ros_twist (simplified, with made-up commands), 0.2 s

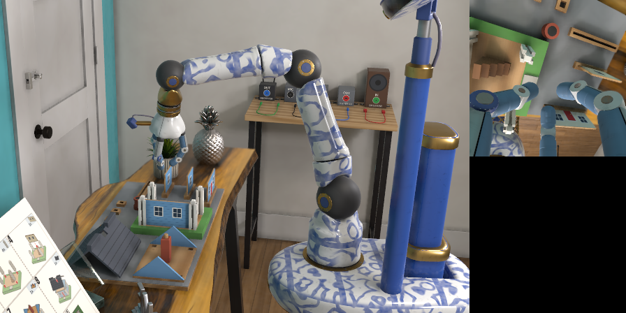R 513 -83 162, 10 -22 -97, -32 -93 18, 24, tips 0 -20 147, 17 10 147, -17 10 147. Base. Camera 316 1500 753, 1 -94 -34, -100 -2 3

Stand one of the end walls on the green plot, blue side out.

twist: {linear: {x: 0.016, y: -0.229, z: -0.016}, angular: {x: -0.66, y: 0.10, z: -0.52}}
gripper: {position: 0.023}
thumb: {thumb_x: 0.000, thumb_y: 0.000, thumb_z: 0.000}
index: {index_x: 0.000, index_y: 0.000, index_z: 0.000}
middle: {middle_x: 0.000, middle_y: 0.000, middle_z: 0.000}
cmd_vel: {linear: {x: 0.000, y: 0.000}, angular: {z: 0.00}}
